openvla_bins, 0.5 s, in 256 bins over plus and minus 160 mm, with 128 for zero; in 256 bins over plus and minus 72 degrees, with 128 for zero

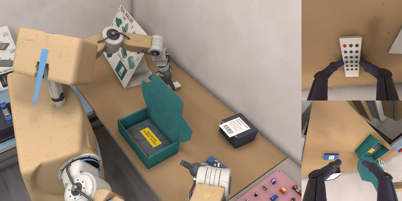R 149 238 998, -12 12 99, -86 -50 -4, 52, tips 0 -35 146, 0 34 147. L 96 -74 1544, 23 59 77, -50 -60 62, 36, tips 0 26 145, 0 -26 146. Base. Camera 1019, 3 -73 -68

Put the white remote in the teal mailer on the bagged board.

128 128 128 128 128 128 105 128 128 128 128 128 128 126 93 92 128 128 128 42 128 130 129 128 126 129 128 128 128
